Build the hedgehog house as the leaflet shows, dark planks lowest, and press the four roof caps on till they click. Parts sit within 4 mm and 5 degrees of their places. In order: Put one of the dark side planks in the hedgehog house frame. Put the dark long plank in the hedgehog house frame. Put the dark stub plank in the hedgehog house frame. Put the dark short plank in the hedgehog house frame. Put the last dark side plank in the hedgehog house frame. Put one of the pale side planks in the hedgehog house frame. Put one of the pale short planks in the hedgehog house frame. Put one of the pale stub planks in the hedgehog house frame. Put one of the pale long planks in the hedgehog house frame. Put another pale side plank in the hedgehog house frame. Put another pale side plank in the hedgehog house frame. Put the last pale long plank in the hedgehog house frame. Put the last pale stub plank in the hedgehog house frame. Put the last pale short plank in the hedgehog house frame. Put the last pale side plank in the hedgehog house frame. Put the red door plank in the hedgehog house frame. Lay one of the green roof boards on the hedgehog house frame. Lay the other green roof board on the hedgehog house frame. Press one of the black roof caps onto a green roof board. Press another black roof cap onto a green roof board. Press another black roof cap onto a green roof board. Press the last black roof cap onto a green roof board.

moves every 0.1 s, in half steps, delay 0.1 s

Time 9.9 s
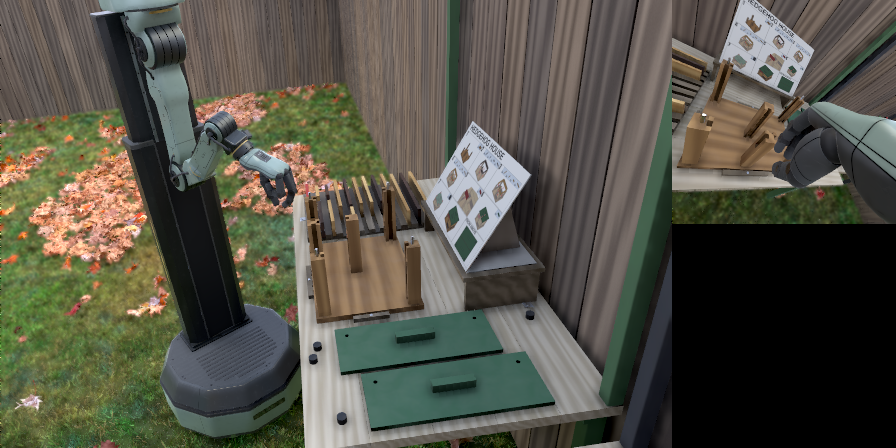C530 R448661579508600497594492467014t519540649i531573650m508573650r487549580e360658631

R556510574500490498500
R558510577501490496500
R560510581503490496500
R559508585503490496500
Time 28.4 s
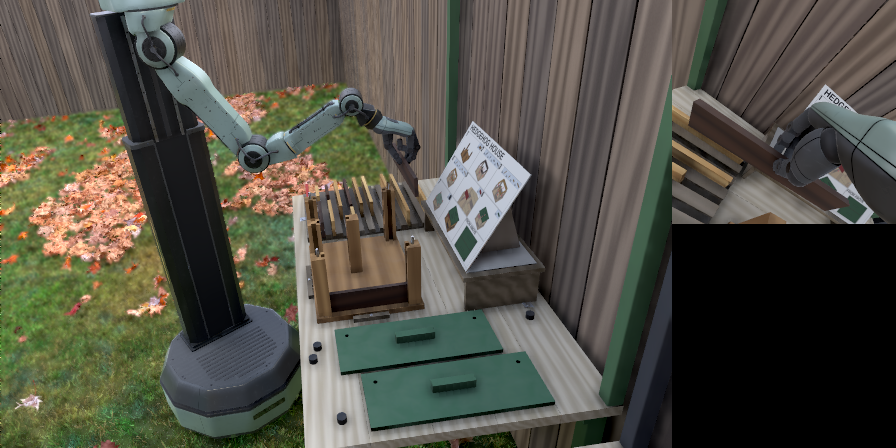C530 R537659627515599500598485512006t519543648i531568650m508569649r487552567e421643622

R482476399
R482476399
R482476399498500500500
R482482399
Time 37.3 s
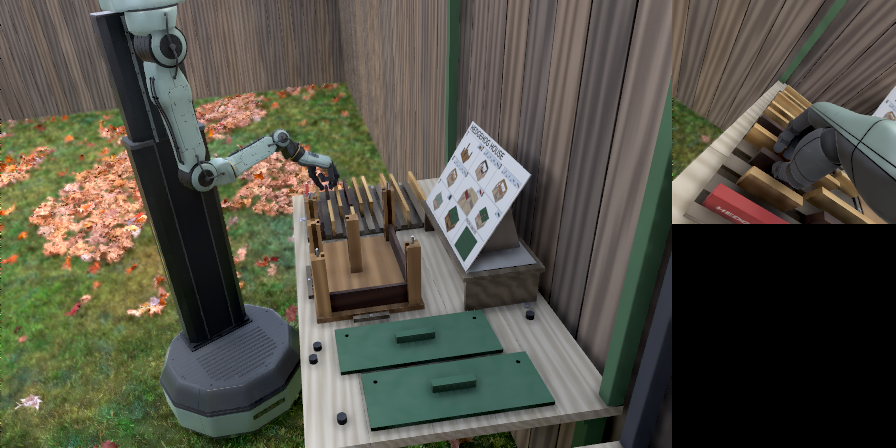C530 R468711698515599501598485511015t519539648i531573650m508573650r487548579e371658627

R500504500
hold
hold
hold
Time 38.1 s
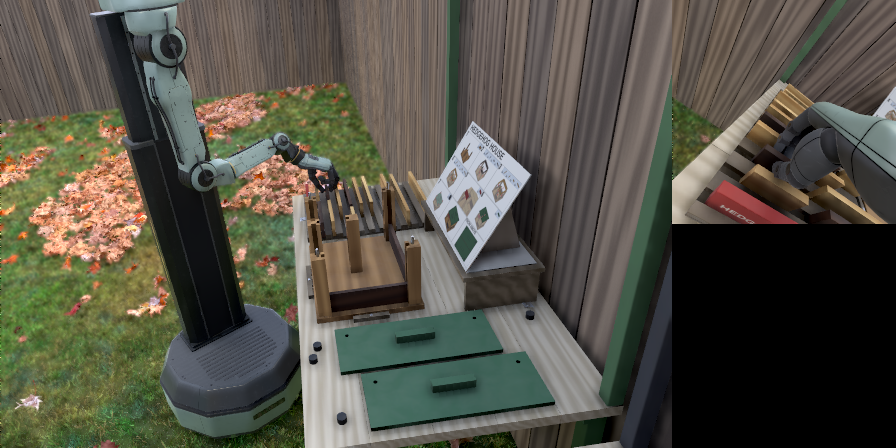C530 R468712698515599502598485511011t519541648i531571650m508571650r487548579e371658627

Rt501505499i499497499m500498499
R500502500t502517495i498492497m499494497r500500497
R500488500t503527489i497488495m499489494r500500496
R500470498t504529488i497486494m499488494
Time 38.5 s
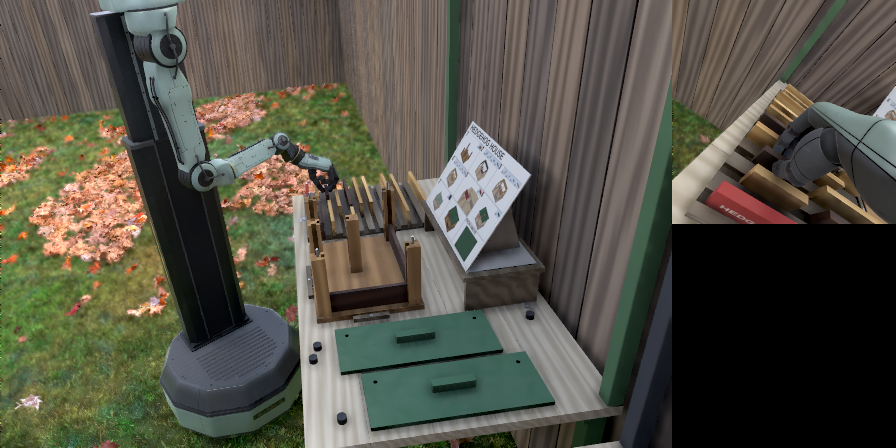C530 R468711698515599501598485511007t519542649i531568650m508569650r487548578e371658627

R501450492500502500500t504529488i497484494m499486493r500500497
R500438484500506500500r500500497
R503428462502514500500r500500497
R508424439502524500500r500501497
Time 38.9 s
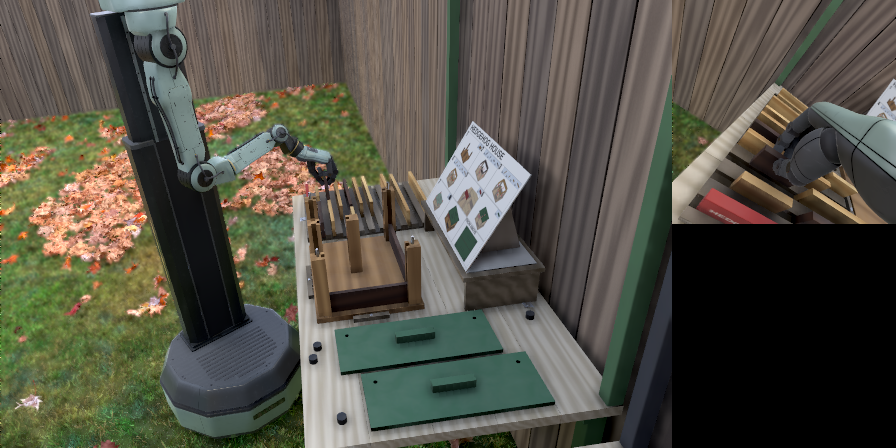C530 R469699695515599502599485507006t519543648i531568650m508569649r487548574e370658626

R511430421500530500500t504529488r500501497
R510440411500532500500
R511444407500534500500r500501497
R511444407500536500500
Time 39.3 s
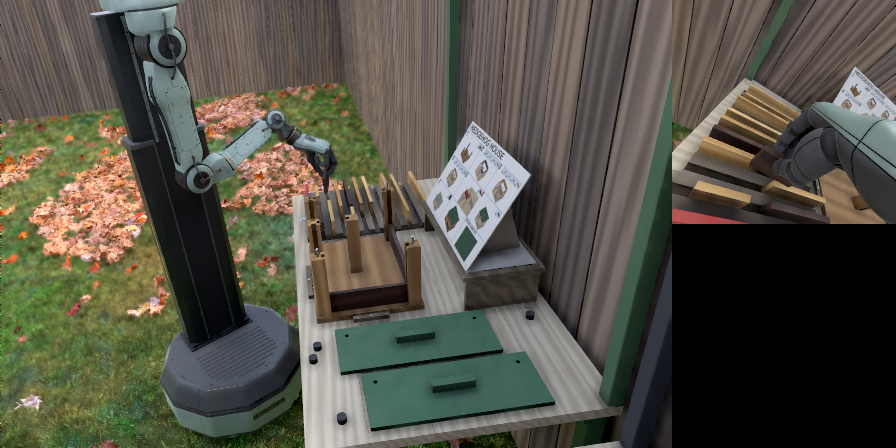C530 R471685677515599500598485485006t519543648i531567650m508569649r487549570e368658625

R511446407500534500500
R513446405500534500500r500502499
R513444405500536500500
R511444407498536500500
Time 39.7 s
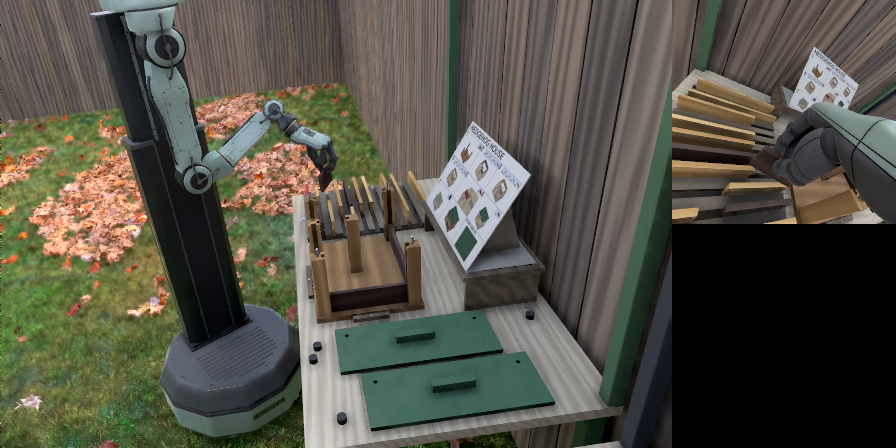C530 R473674658515599498592485463006t519543648i531567650m508569649r487551568e369658625

R511444407498536500500
R513444405500536500500
R513446405500534498500
R513450403498536498500
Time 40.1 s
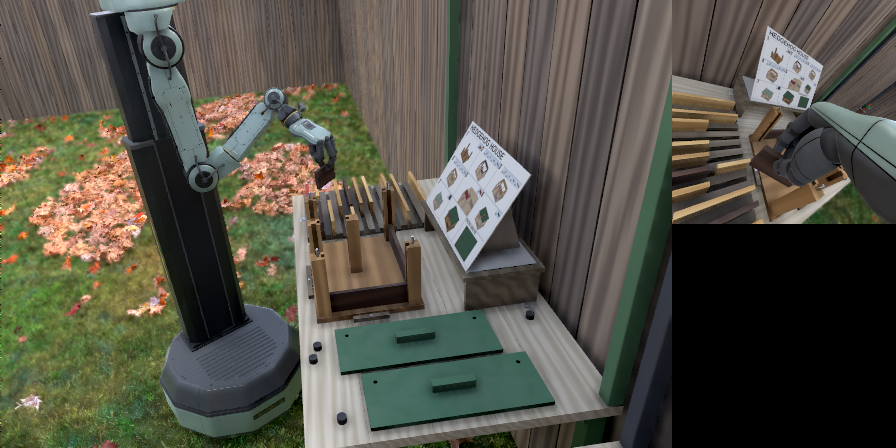C530 R475661637514599495578486439006t519543648i531567650m508569649r487552568e375658627

R512464401498538500500
R512478397498538500500
R514490395498538498500
R515498393498540498500
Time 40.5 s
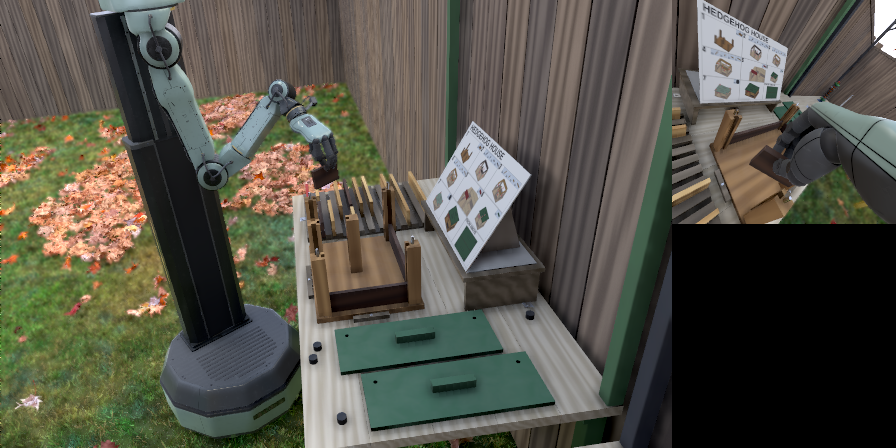C530 R478653612513599492556486418006t519543648i531567650m508569649r487552568e386656627

R513502395498540498500
R512504397498538498500
R514504397498538498500
R513504403498536498500
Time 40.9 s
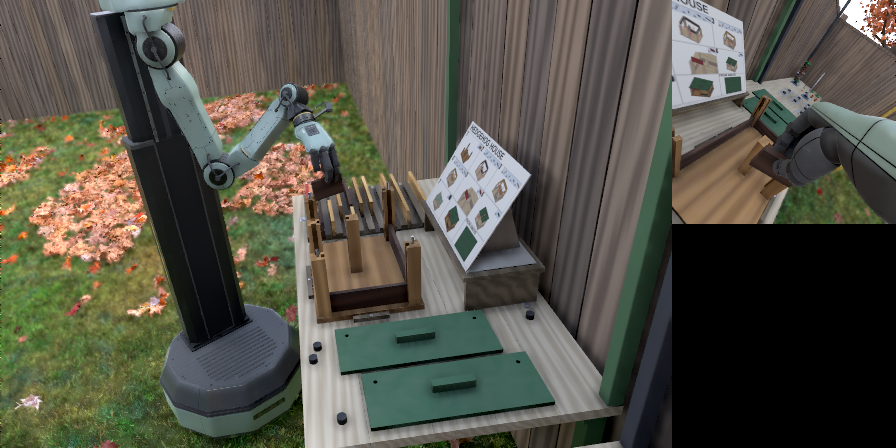C530 R480654592512599489533486407006t519543648i531567650m508569649r487552568e392655625

R509502420498528500500
R506500442498520500500
R504500470498512498500
hold
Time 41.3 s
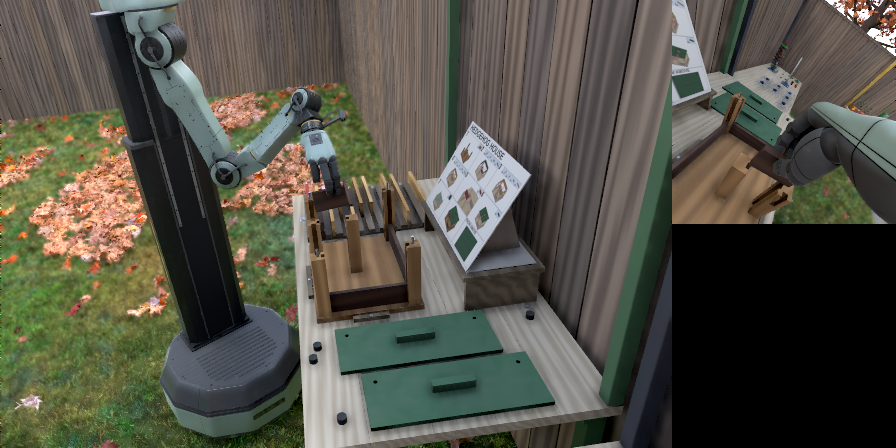C530 R482654573510599487511486402006t519543648i531567650m508569649r487552568e400653620

R500500500
R500500500498500500500
R500502500
R500514498504504501500
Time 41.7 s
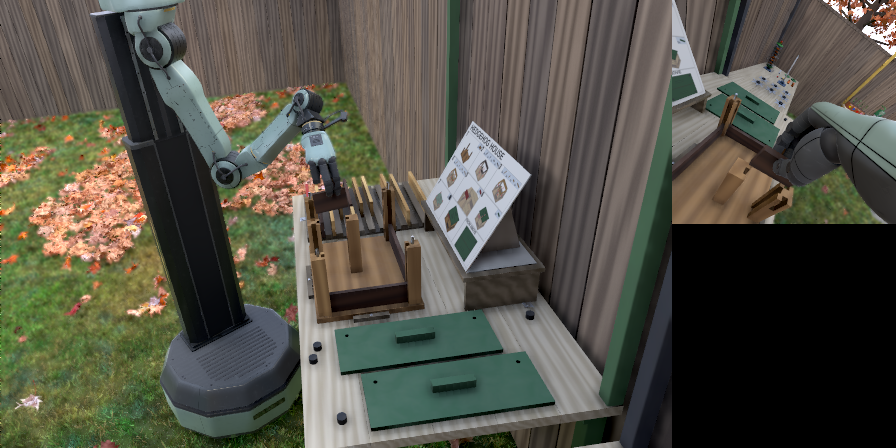C530 R482654573510598486510485402006t519543648i531567650m508569649r487552568e399653620

R499524496506506499500
R498526498504504499500
R500526500502502500500
R500522500
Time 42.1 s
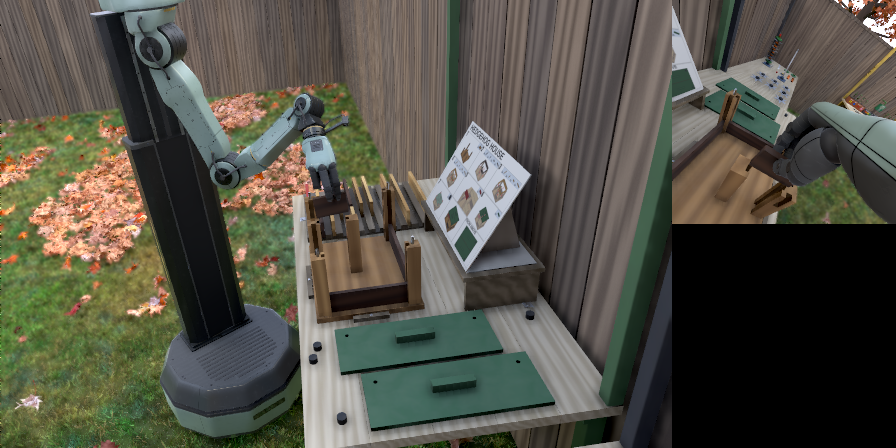C530 R482659573510599489507488401006t519543648i531567650m508569649r487552568e398653620

R500518500
R496514499
R494510499
R498508500499500506500
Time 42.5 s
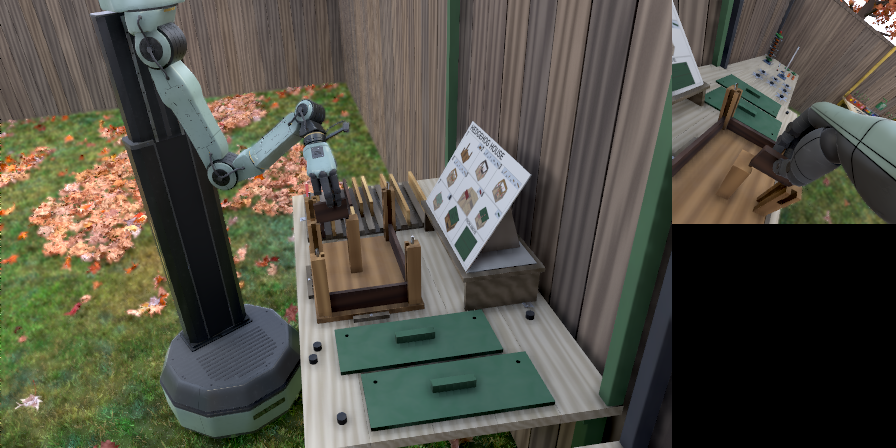C530 R482663573510599489507488401006t519543648i531567650m508569649r487552568e396654620

R504508501499500510500
R508510501499500510500
R508514501499500510500
R506520501
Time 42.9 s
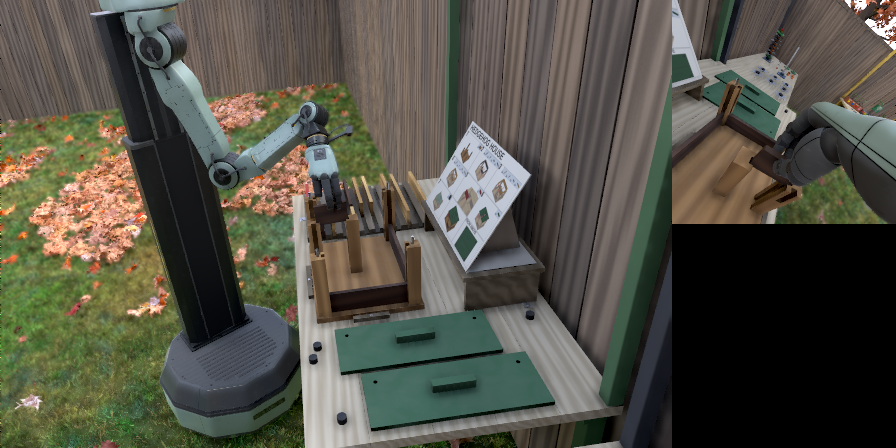C530 R482666573504599488507488401006t519543648i531567650m508569649r487552568e399653620

R504526501
R500518500
R500504500500500500500
hold
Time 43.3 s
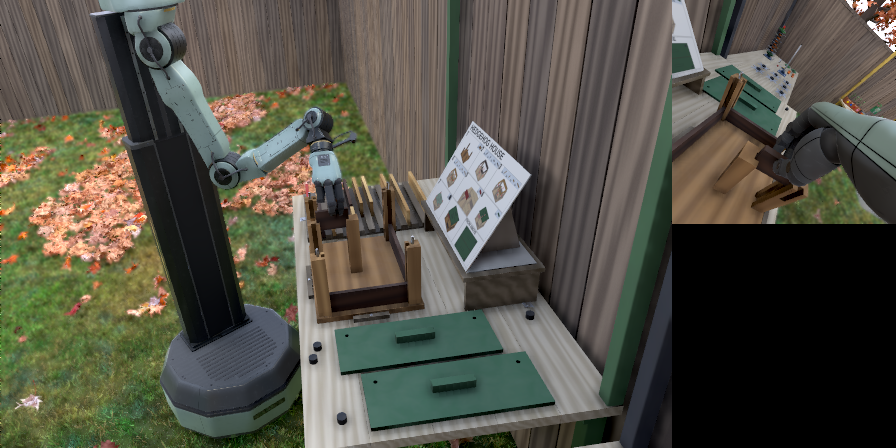C530 R483670573502599488507488401006t519543648i531567650m508569649r487552568e398653621

hold
R500522500
R500548500
R500570500
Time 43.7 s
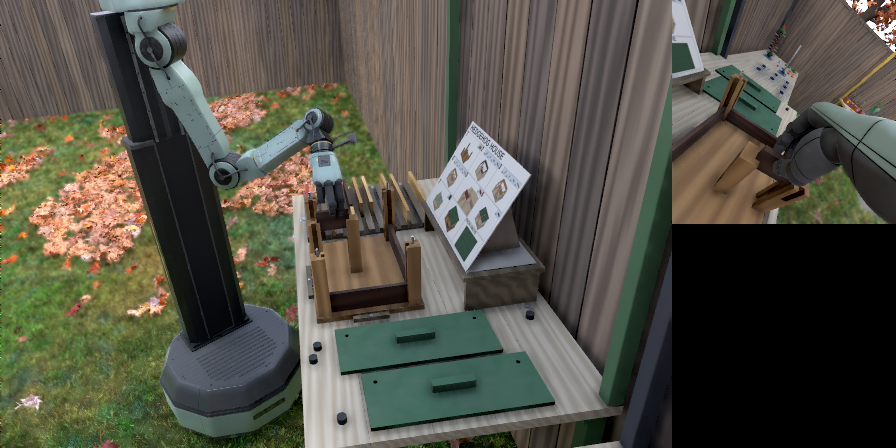C530 R483673573502599488507488401006t519543648i531567650m508569649r487552568e396654621

R500584500
R498594500
R498594500
R498588500
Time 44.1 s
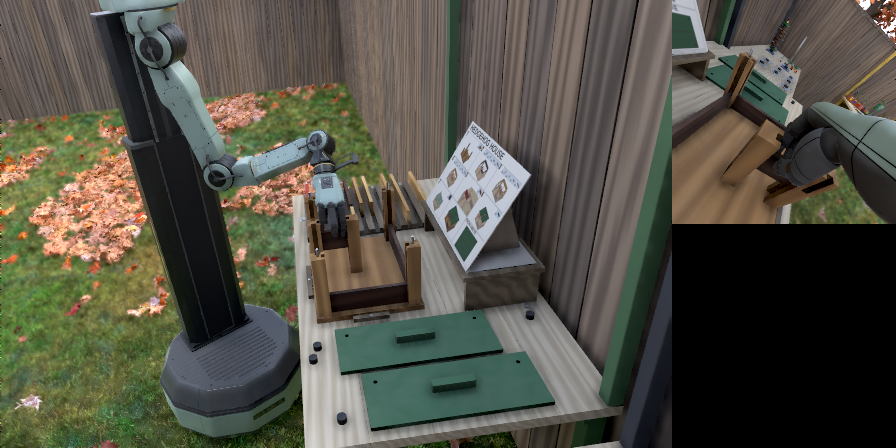C530 R483690573501599488507488401006t519543648i531567650m508569649r487552568e392655621

R500576500t504523492i497488496m499490496
R500558500t501508498i499496499m500496499
R498540502t500499500i500501500m500501500
R498518502
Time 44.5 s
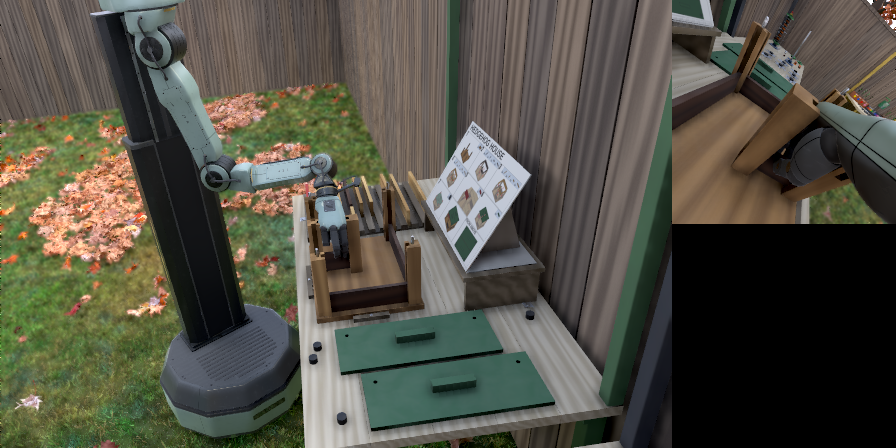C530 R483707573501599488507488401007t519542649i531568651m508569650r487552568e390655622

R498504500t500500499m500501499
Rt500500499i500501500
Rt500498500i500503500m500503500
R500498500t500498500i500503499
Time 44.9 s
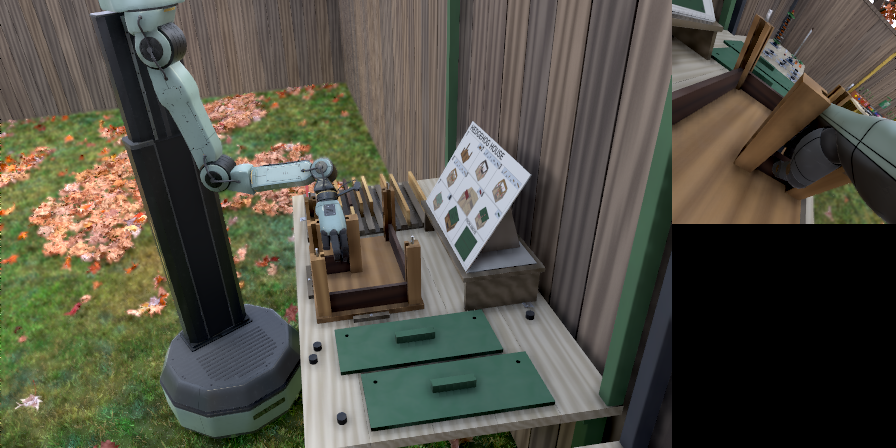C530 R483709573501599488508488401011t519540648i532570651m509571649r487552568e390656622

R500480500
R500454500i500502500r500498505
R500428500t501500500r500497508
R500408500i499501500r500497508
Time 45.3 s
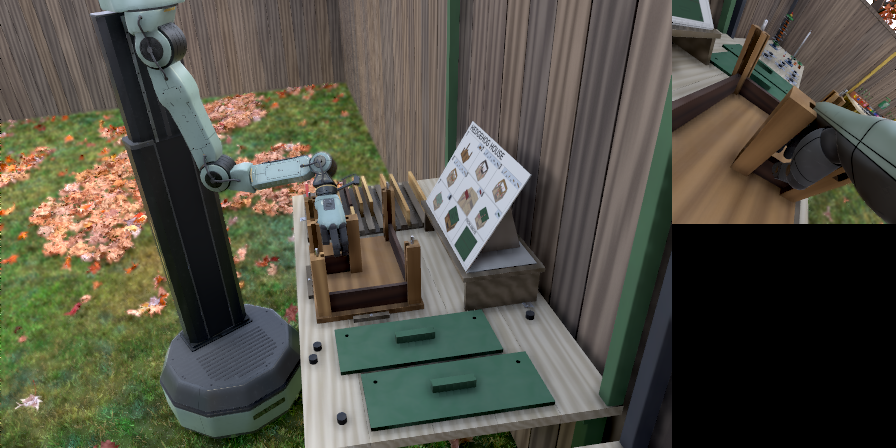C530 R483703573502599488508488401015t519539648i532573650m509573650r487551570e390656622

R500396500i499500500r500499506
R500394502500498500500r500500504
R498402514500490502500r500500503
R494416529500482502500
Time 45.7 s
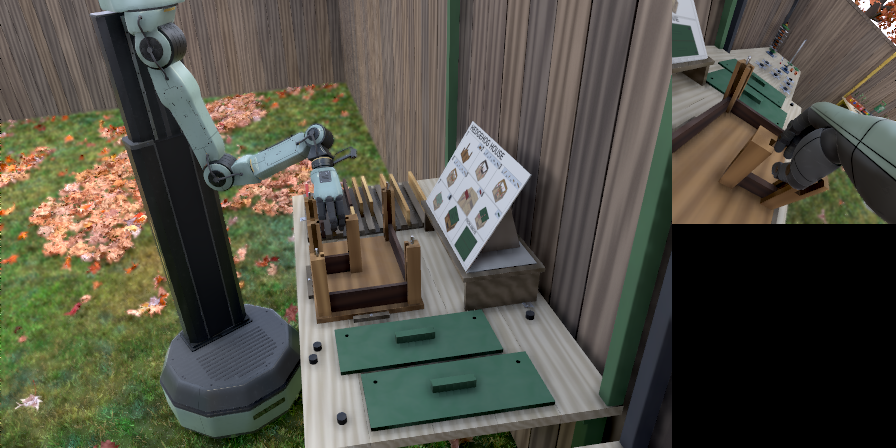C530 R482677574502599488511488401015t520539648i531573650m509573650r487549579e394655621

R487448547500474500500
R484480558500466500500
R483494562500462502500
R485498565500462500500
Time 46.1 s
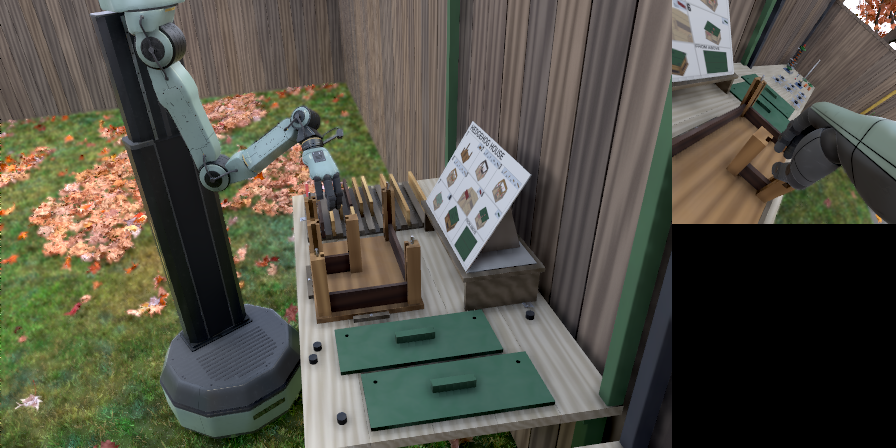C530 R479670586505599488535487407015t520539648i531573650m509573650r487549579e386656624

R485500563500462500500
R483500562500462500500
R483500562500462500500
R483500562500462500500
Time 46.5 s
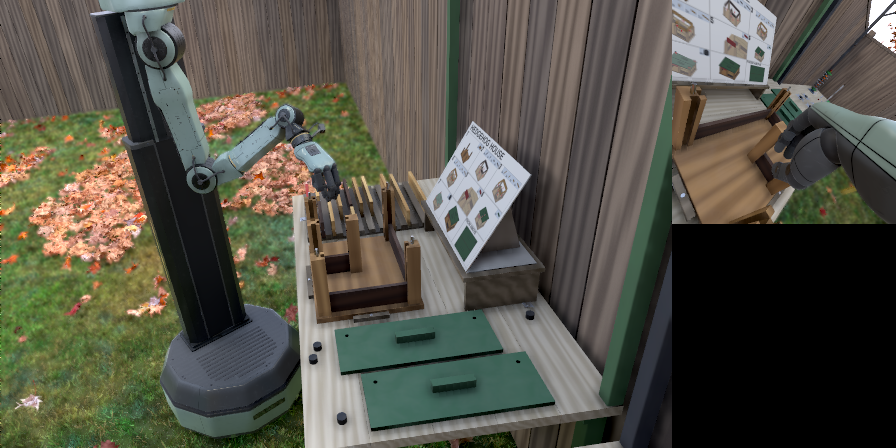C530 R476670599508599489557486419015t520539648i531573650m509573650r487549579e377658625

R485502563502462500500
R485504563502462500500
R485510563502462498500
R483520562502462498500
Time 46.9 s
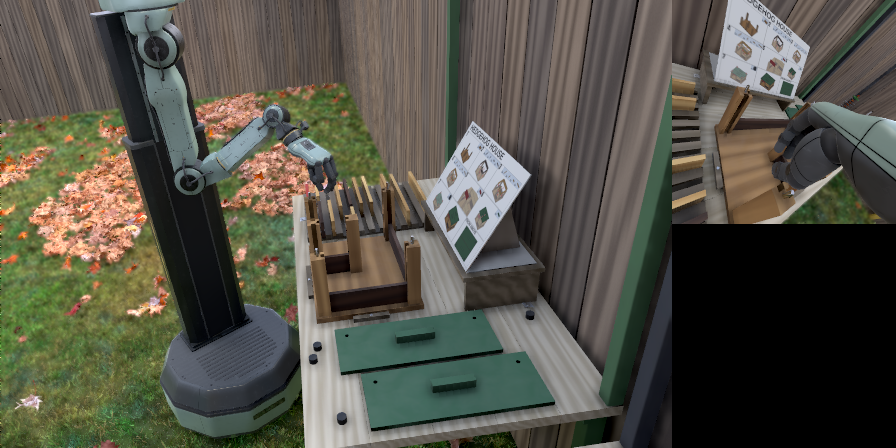C530 R473670613511599491578486439015t520539648i531573650m509573650r487549579e366658624

R483536562500464500500
R483552562500462500500
R485564563502462500500
R485568563502462498500
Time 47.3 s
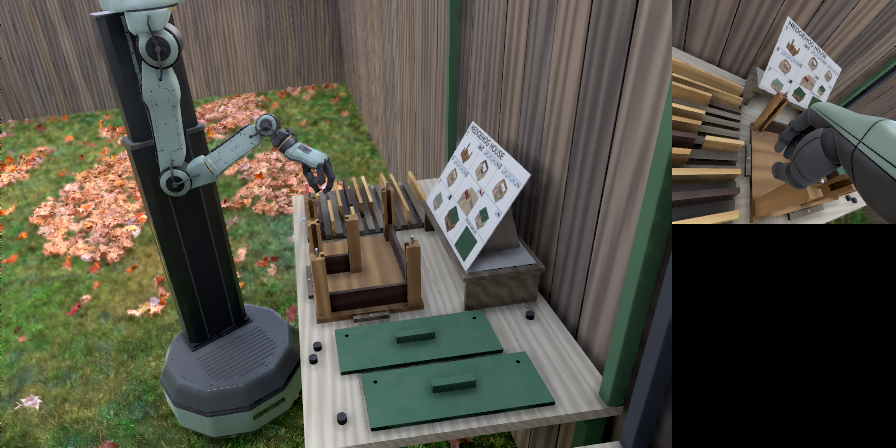C530 R470679627513599494592486465015t520539648i531573650m509573650r487549579e355657622

R483568562502462498500
R484568560502462500500
R486570561502464500500
R486572559502466498500
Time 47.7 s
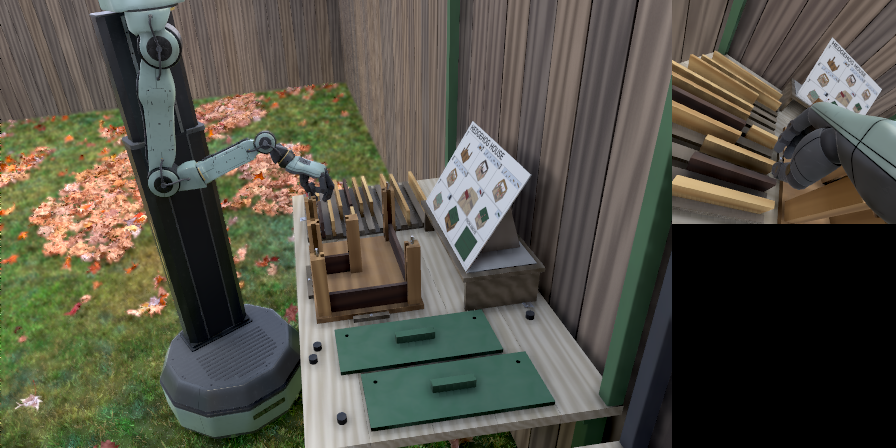C530 R466694642514599498599486493015t520539648i531573650m509573650r487549579e346655619

R490570543502474498500
R492564525502484500500
R496550512502492500500
R499536504
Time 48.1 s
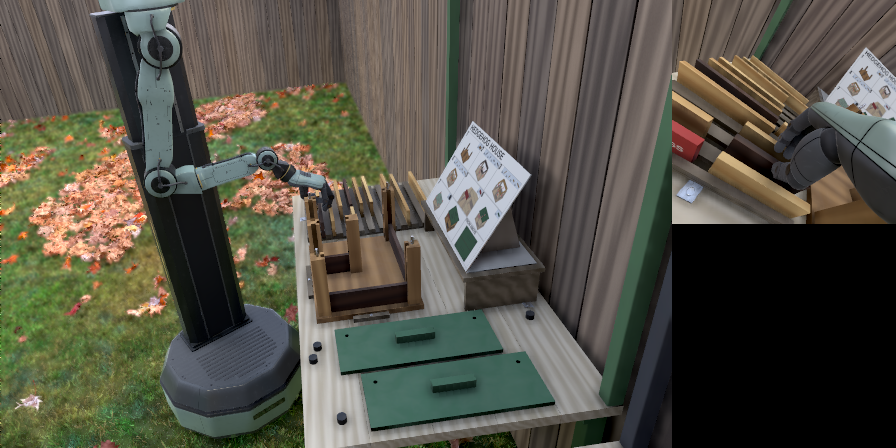C530 R464709650515599501598485510015t520539648i531573650m509573650r487549579e344655618

R500518500
hold
hold
R500502500
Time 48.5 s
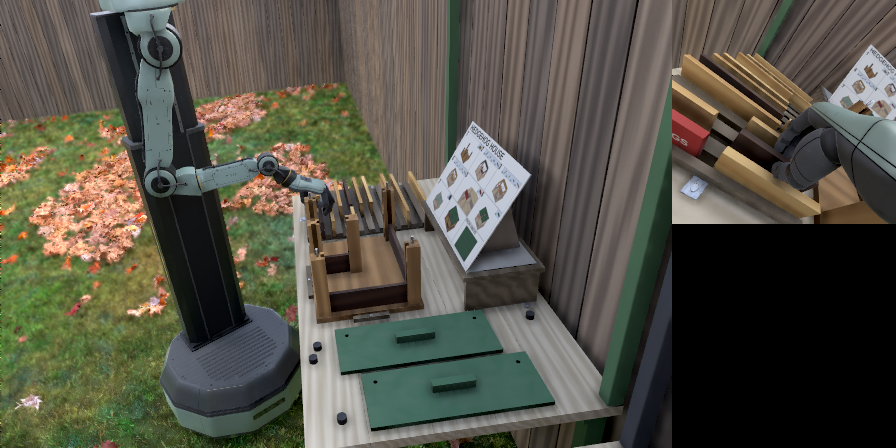C530 R464711650515599501598485510015t520539648i531573650m509573650r487549579e344655618

Ri500498500m500498500
Rt500504500i500495500m500495500
R500502500i500495500
Ri500494500m500495500
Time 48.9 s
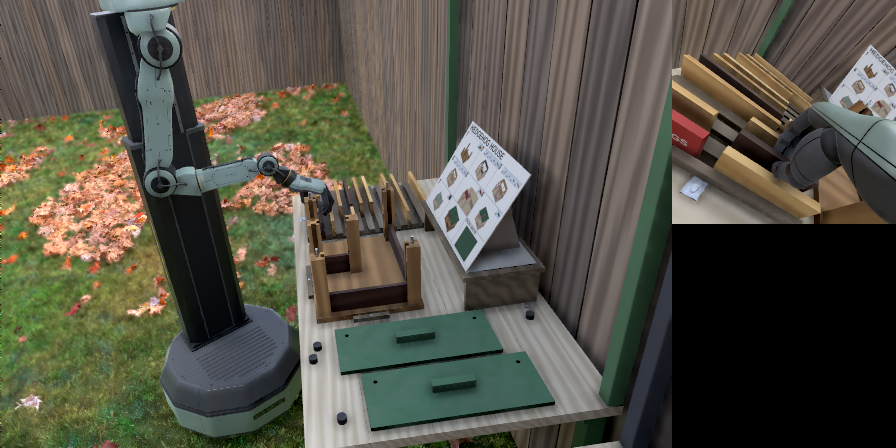C530 R464711650515599502598485510011t520540648i531570650m508570650r487549579e344655618

Rt499500500i500499500m499500500
Rt501511497i499494498m499495498r500500498
R500502500t502523492i498490495m499491495r500500496
R500488500t504530488i497486494m499487493
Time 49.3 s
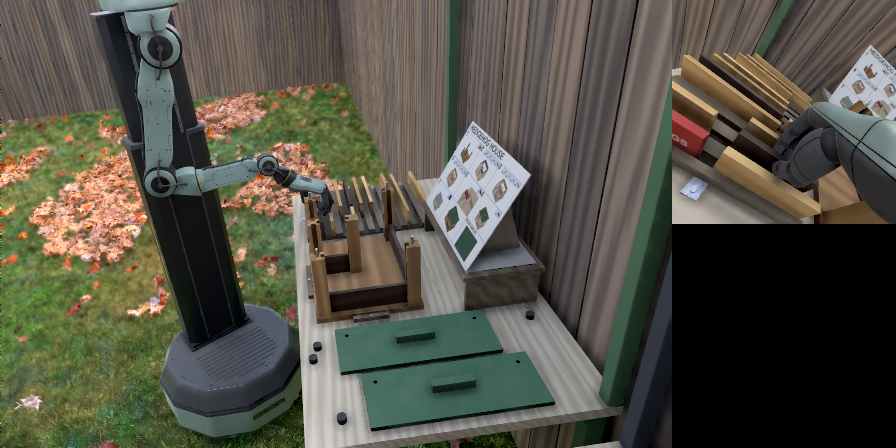C530 R464711650515599502598485510007t519542648i531568650m508568649r487549578e344655618

R500472498r500500496
R500454498i497485495m499487494r500500497
R501442496r500500497
R504424486i498485494r500501497
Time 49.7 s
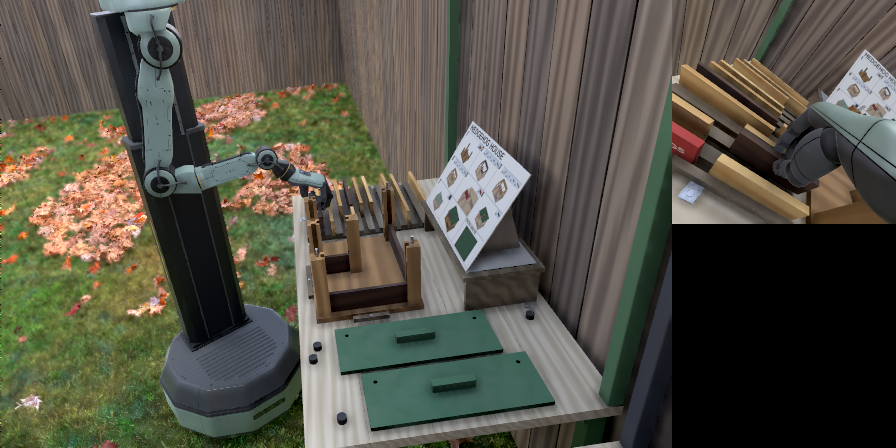C530 R464702650515599502598485510006t519543648i530568650m508568649r487549573e344655618

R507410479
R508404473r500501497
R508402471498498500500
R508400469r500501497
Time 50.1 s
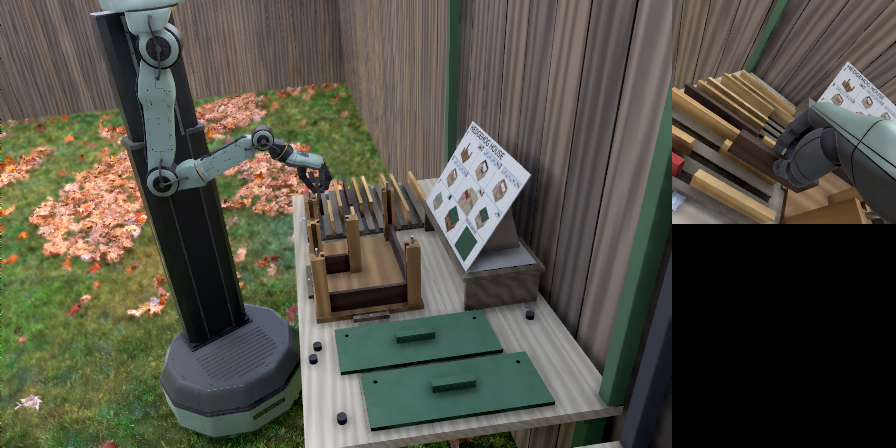C530 R465684645515599502598485510006t519543648i531567650m508568649r487550570e346655620

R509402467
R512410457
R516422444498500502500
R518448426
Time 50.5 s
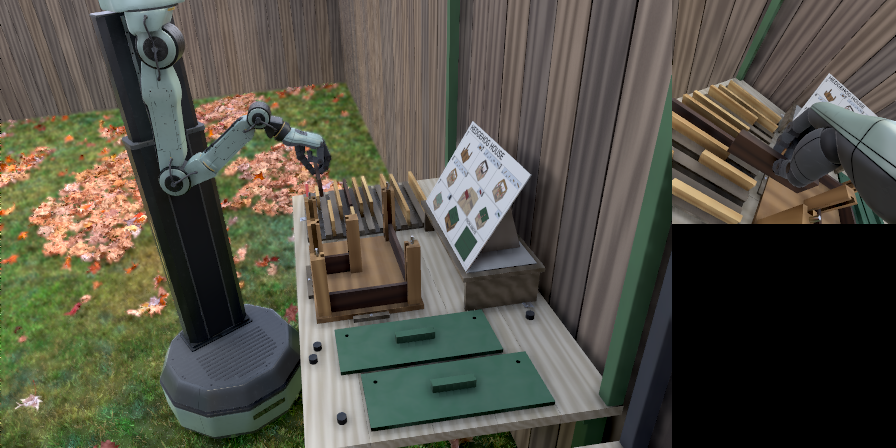C530 R468662634515599501598485511006t519543648i531567650m508568649r487551568e359658624

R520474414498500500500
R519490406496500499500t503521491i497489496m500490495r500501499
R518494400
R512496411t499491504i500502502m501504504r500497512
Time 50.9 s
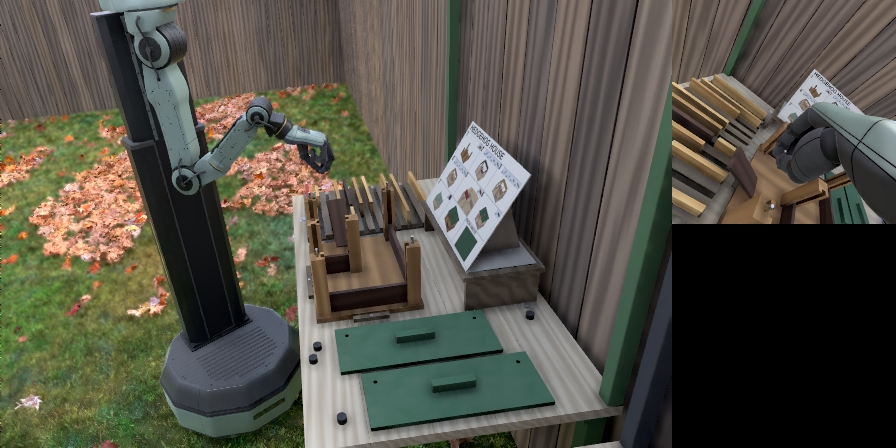C530 R471658617516599500598485512000t520554645i530563649m508561646r487551567e366658625

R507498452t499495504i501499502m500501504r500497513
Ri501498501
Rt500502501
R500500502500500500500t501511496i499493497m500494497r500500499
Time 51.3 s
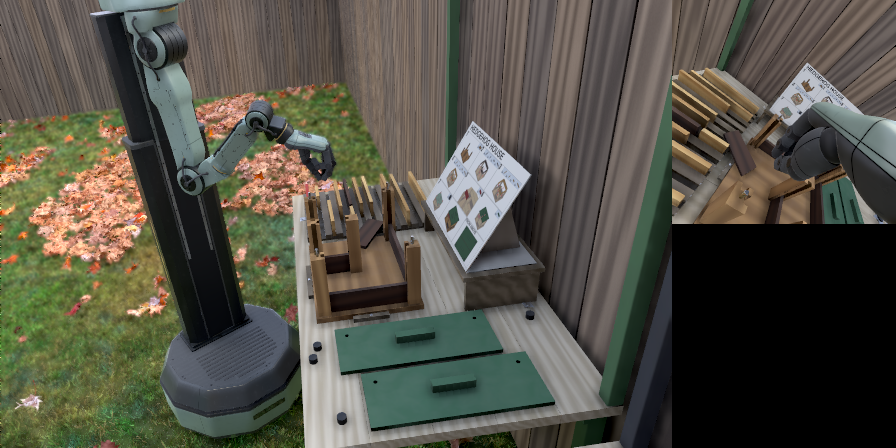C530 R473657607515599499598485512000t519548649i531562651m508563650r487548580e371658623

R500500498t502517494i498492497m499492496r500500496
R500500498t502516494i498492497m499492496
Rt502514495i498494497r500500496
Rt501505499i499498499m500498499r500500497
